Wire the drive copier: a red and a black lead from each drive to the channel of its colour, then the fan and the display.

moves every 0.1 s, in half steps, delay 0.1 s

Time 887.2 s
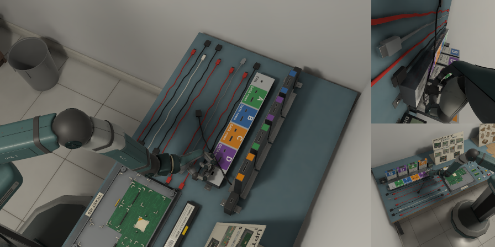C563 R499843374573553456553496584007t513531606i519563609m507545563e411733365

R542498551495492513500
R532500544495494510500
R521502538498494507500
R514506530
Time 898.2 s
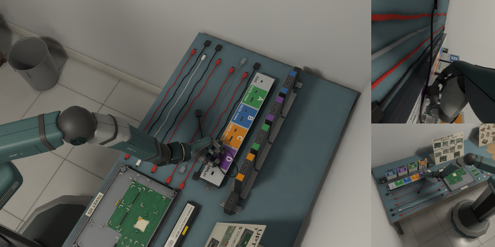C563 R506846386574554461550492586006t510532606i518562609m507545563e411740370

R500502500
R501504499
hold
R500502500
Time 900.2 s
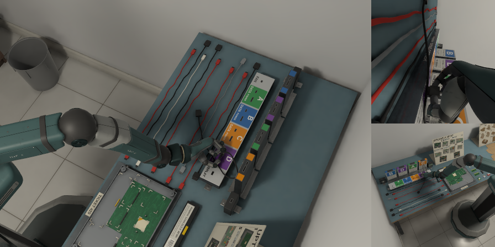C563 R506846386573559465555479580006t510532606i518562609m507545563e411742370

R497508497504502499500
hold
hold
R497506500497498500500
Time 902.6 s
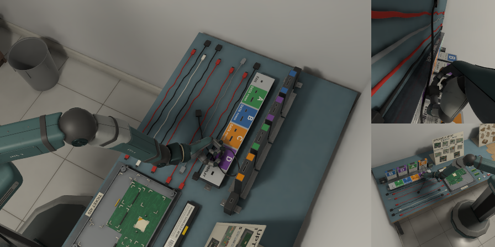C563 R507846387577552463550488586006t510532605i520562609m507545563e411742370

R496504501502500496500
R500504500
R501504499500500497500
R501504499
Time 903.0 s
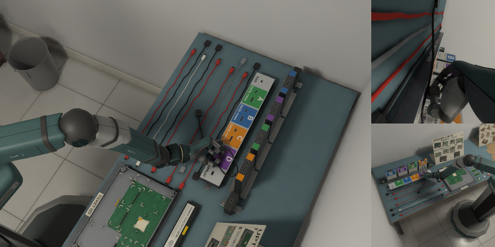C563 R506846386578550463550486586006t510532605i518563609m507545563e411743370

hold
hold
R500504500
hold
hold
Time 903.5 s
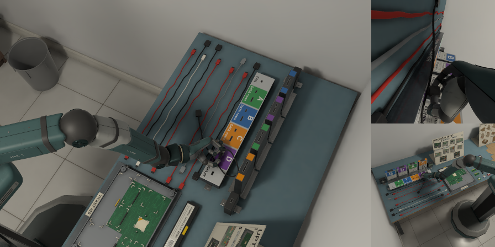C563 R506846386578550463550486586006t510532605i518563609m507545563e411743370

R500502500501500501500
R500500500503502503500
R501500499
R500500497501502501500
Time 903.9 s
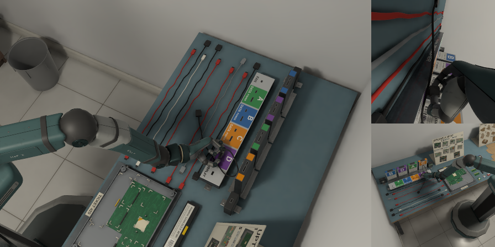C563 R506846386578551463550486585006t510532605i518563609m507545563e411743370

hold
hold
R499502499
hold
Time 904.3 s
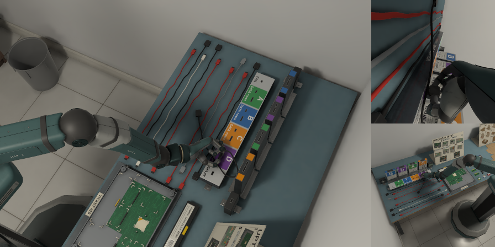C563 R506846386577552463551485585006t510532606i518563609m507545563e411743370

R500504500
hold
R499504499
hold
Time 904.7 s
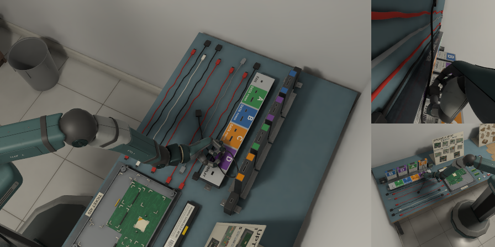C563 R506846386577552463551485585006t510532605i518563609m507545563e411743370

hold
R500502500499500501500
R500500500
R500498500497500500500
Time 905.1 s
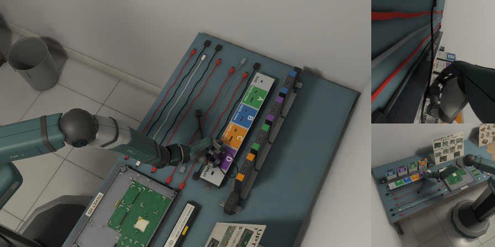C563 R507846386577552463551486585006t511532605i518563609m507545563e411742370

R500498500497498500500
R501498499497500500500
R501500499499500499500
hold
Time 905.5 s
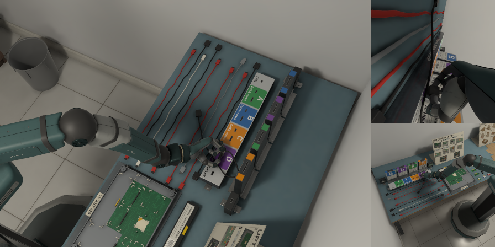C563 R507846386577551462550487586006t511532606i518563609m507545563e411742370

hold
R499500499
R497502500
hold
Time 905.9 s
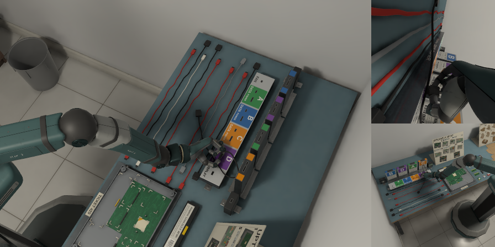C563 R506846386577551462550487586006t511532606i518563609m507545563e411742370

R499502501
R499502501
hold
hold
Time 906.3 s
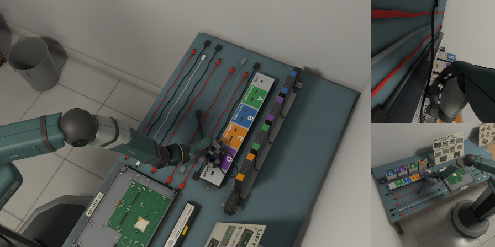C563 R506846386578551462550487586006t511532605i518563609m507545563e411742370

R500504500
hold
R500504500
hold
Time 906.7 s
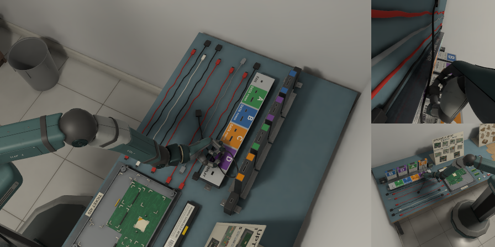C563 R506846386578551462550487586006t511532605i518563609m507545563e411743370

hold
hold
R500502500497498500500
R500500500493498498500
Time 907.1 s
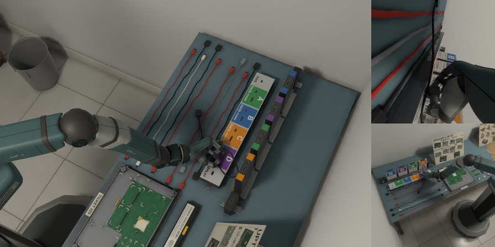C563 R506846386578550462550488586006t511532605i518563609m507545563e411742370

R500498500492496497500
R501498501492496497500
R501498501492496497500
R501500501492496497500
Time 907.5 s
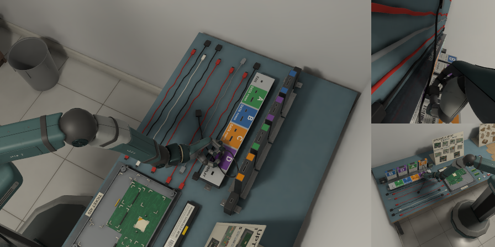C563 R507846386580546461547492588006t511532606i518563609m507545563e411743370

hold
R501500499
hold
hold
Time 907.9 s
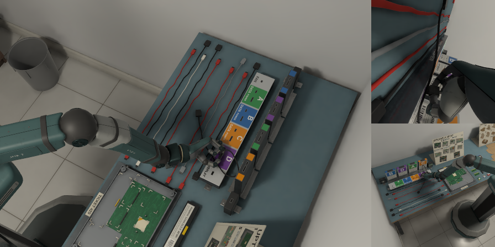C563 R507846386580545461547494588006t511532606i518563609m507545563e411743370

R500502500
R499502501
hold
R500502500
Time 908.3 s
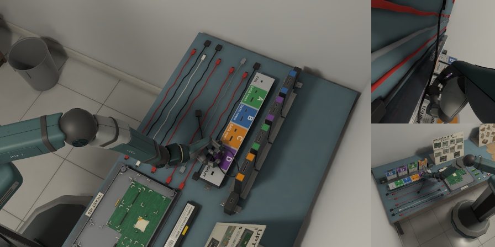C563 R507846386580545461546494588006t511532605i518563609m507545563e411743370

hold
R501504499
hold
hold
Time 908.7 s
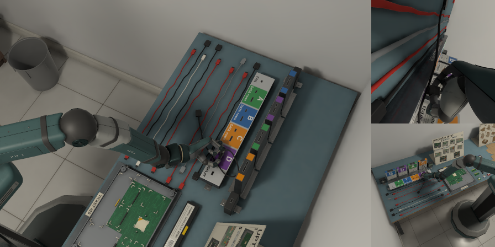C563 R507846386580545461547494588006t511532605i518563609m507545563e411743370

hold
hold
R497502500503500503500
R496504501504502504500
R496504501
